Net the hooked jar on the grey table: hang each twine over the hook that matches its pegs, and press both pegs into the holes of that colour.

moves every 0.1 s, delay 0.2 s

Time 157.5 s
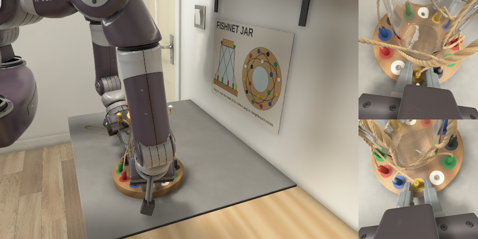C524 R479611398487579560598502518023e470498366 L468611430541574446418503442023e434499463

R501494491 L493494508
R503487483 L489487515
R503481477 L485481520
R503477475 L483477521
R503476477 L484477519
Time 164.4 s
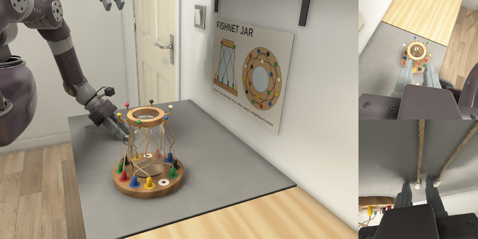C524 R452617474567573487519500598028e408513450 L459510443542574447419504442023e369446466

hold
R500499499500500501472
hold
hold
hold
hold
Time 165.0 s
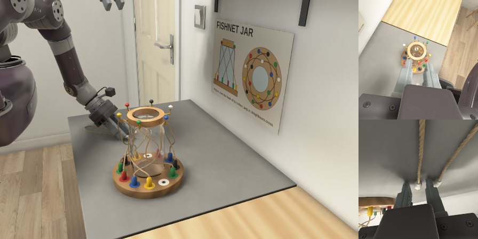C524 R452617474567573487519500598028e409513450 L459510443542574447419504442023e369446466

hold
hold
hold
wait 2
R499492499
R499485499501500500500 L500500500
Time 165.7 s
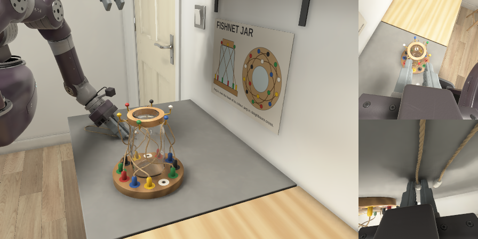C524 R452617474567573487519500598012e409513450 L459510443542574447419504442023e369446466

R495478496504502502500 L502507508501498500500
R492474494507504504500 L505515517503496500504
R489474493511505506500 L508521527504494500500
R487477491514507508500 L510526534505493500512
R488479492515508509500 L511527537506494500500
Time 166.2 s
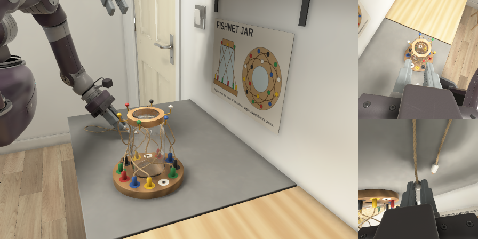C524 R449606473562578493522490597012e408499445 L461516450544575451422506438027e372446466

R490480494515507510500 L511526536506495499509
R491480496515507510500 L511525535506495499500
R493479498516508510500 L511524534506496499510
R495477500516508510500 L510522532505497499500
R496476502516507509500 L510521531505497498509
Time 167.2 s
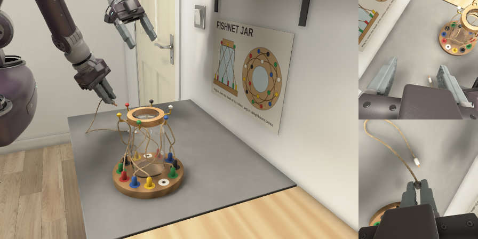C524 R443580473535588531555454569012e411472417 L471542486551580468429518432075e393453480

R505460508516506510500 L504526522502501499500
R506456506515506511500 L503529520
R507453503514506512500 L502532519501502499500
R508451501513507512500 L500535515500504499500
R510449499513507513500 L497538510499504500500
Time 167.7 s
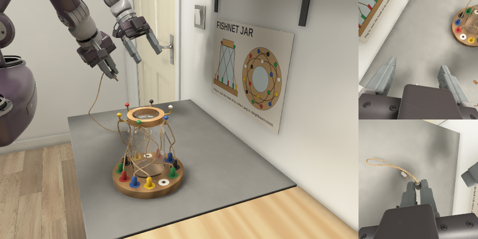C524 R446555477522581554574450545012e413459404 L473559499551580468427520435078e403461490

R512449496513507513500 L494539503497505500500
R512452493512506513500 L492538496496505501500
R510463492508505509500 L493529493497504501500
R507476492505504506500 L494519492498503501500
R507480492504504506500 L494517490497503501500
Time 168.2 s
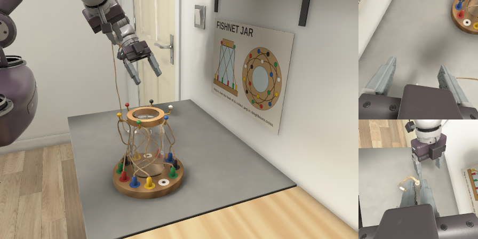C524 R452533475513573567587459529012e411448392 L471577500547579460421516440078e412474500

R509478489504505508500 L493521487496505501500
R513475482505507511500 L490528478495507501500
R515474475505509513500 L486533469494508502500
R515479470504511515500 L485531463493509503500
R514486468503511516500 L484527462493510503500
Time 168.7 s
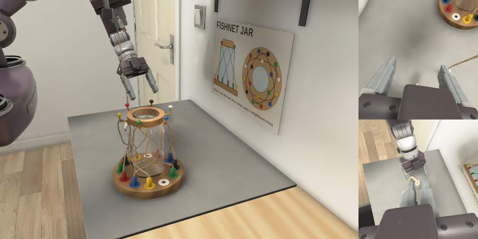C524 R458521467508569572595473515012e408446385 L467591490540576448415509448078e419484503

R511493470502510514500 L485522465494509503500
R509497475501509512500 L487517469495508502500
R506499482500507510500 L490511477496506501500
R503500488500505507500 L493506484498504501500
R501500494 L496502492
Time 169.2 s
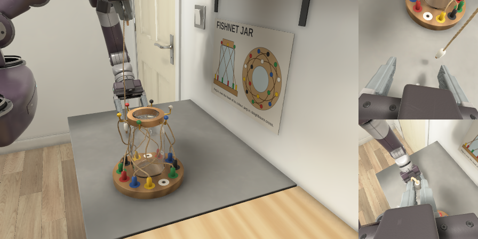C524 R464517453504568573600498497012e407446381 L460602473527571435408501461078e426495501

hold
hold
hold
hold
hold
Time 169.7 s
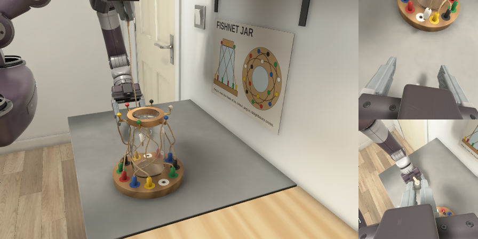C524 R464517451504568573600500494012e407446381 L459603471526571435407500463078e427496500

L499499501
hold
hold
L500500499
hold
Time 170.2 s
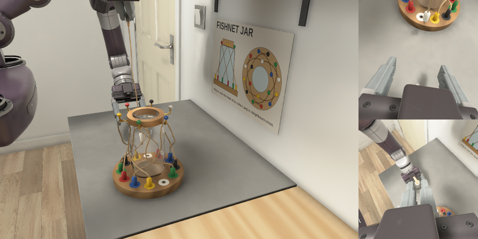C524 R464517451504568573600500494012e407446381 L459603471526571435407500463078e427496500

hold
hold
hold
hold
hold
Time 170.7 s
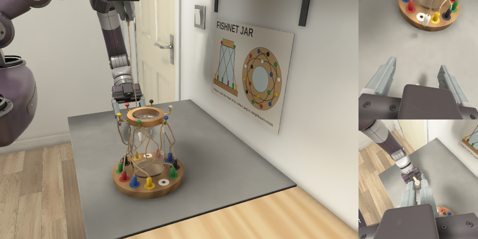C524 R464517451504568573600500495012e407446381 L460603471526571435407500463078e427496500

hold
hold
hold
hold
hold
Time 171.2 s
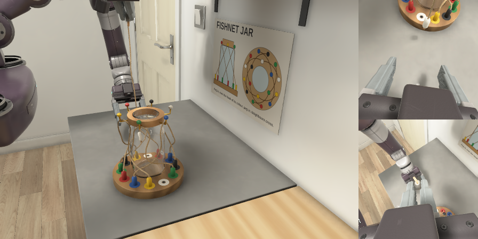C524 R464517451504568573600500495012e407446381 L460603471526571435407500463078e427496500

hold
hold
hold
hold
hold
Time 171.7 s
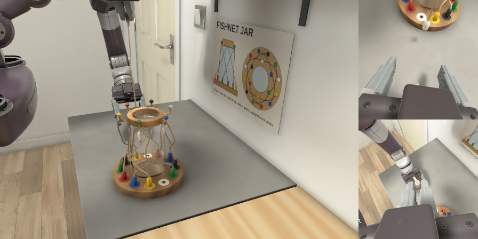C524 R464517451504568573600500495012e407446381 L460603471526571435407500463078e427496500

hold
hold
hold
hold
hold
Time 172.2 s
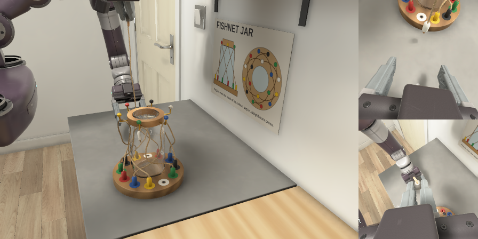C524 R464517451504568573600500495012e407446381 L460603471526571435407500463078e427496500

hold
hold
hold
hold
hold
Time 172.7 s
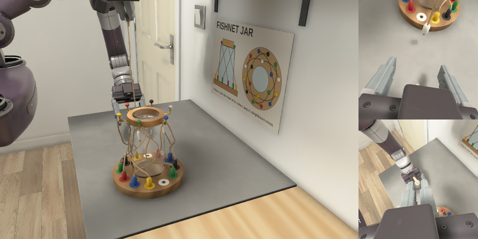C524 R464517451504568573600500495012e407446381 L460603471526571435407500463078e427496500

hold
hold
hold
hold
hold
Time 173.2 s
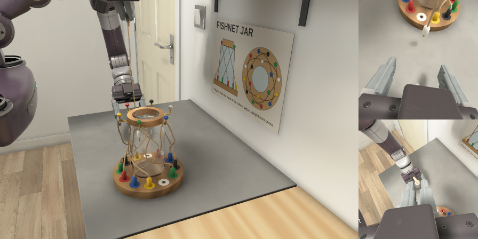C524 R464517451504568573600500495012e407446381 L460603471526571435407500463078e427496500

hold
hold
hold
hold
hold
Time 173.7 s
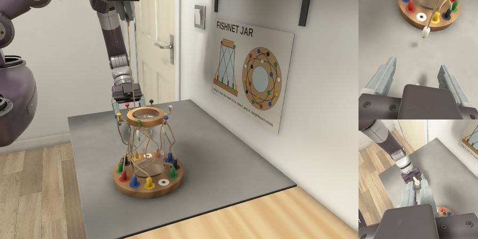C524 R464517451504568573600500495012e407446381 L460603471526571435407500463078e427496500

hold
hold
hold
hold
hold
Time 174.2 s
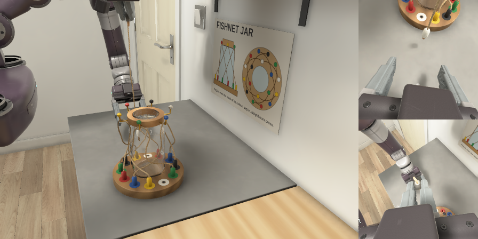C524 R464517451504568573600500495012e407446381 L460603471526571435407500463078e427496500

hold
hold
hold
hold
hold
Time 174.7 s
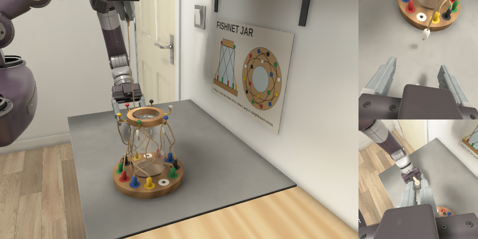C524 R464517451504568573600500495012e407446381 L460603471526571435407500463078e427496500

hold
hold
hold
hold
L500499494499500500466
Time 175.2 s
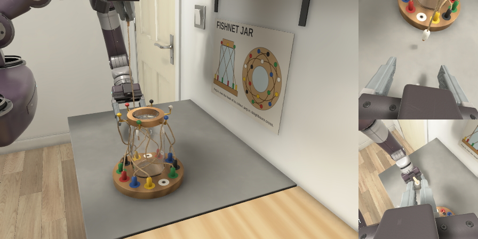C524 R464517451504568573600500495012e407446381 L460603471526571435407500463078e427496500

L502498488
L504498479
L506498472
L508498468500499500500
L509498470
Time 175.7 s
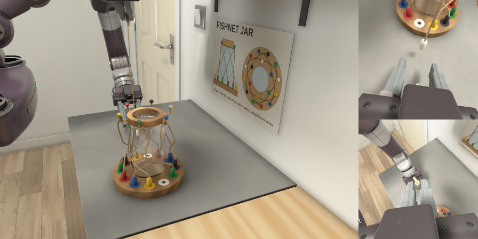C524 R464517451504568573600500494012e407446381 L462603463526571434407499463044e429495494

Re502500500 L508498477e510499483
L505499485
L502499493
L500499498
R498499500
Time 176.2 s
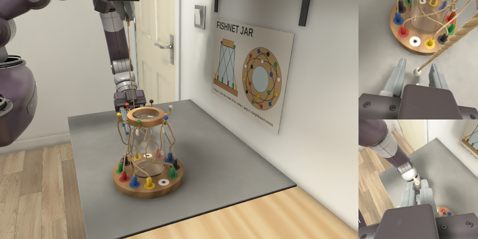C524 R465517451504568573600500495012e407446381 L465603452526571434407499462044e433495486

hold
hold
L500500499
L500501498
hold
hold
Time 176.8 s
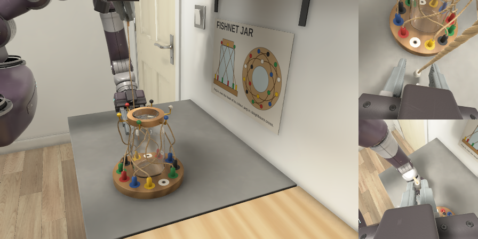C524 R464517451504568573600500494012e407446381 L466603452526571434407499462044e433495486

L498499500500500499460
L499499500500500499460
L499500500500500500471
hold
hold
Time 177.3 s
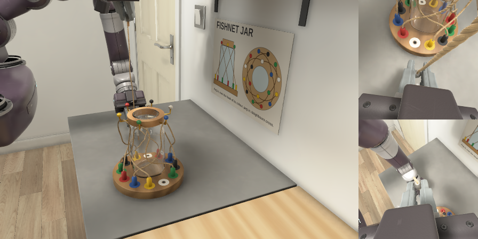C524 R464517451504568573600500495012e407446381 L465603452527570434407500462012e433495486

hold
hold
R502499494500499500500 L499498502
R507500487500498500500 L499498505
R514503476500496500500 L499498509
R520507467500494500500 L499498512
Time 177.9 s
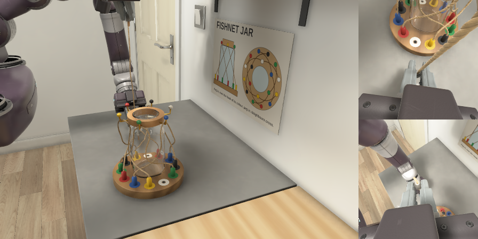C524 R466517449503568573600500496012e408446381 L465603453527570434407500462012e433495487

R524511460500493500500 L499496515
R526516457499492499500 L499493517
R525520456499491499500 L499490517
R524523456499491500500 L498486517500499500500
R524525457499491500500 L499479517
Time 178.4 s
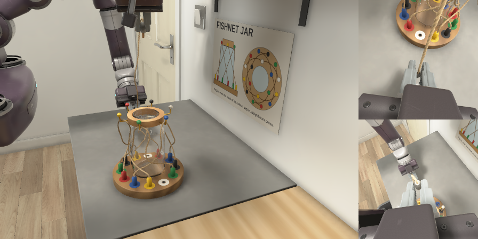C524 R480525426491568573599500512012e424449380 L465600462527570434408500462012e430493492

R523526458500491500500 L500472517
R523527458500491499500 L500464515
R522529459499491499500 L501458511
R521532461499492499500 L504456505
R520535463499493500500 L506457499
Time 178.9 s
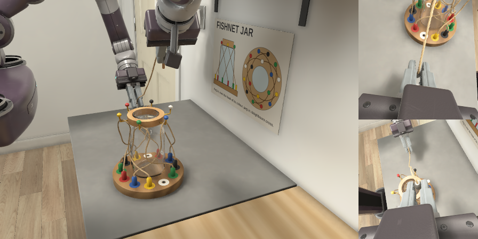C524 R492538405480568571596500527012e446461372 L465584470528571435408500461012e422481495

R519538465499495500500 L509463491
R519540468500496499500 L511472485
R517540472500497499500 L511482481
R513537476499497499500 L510489482
R509527483 L508494486
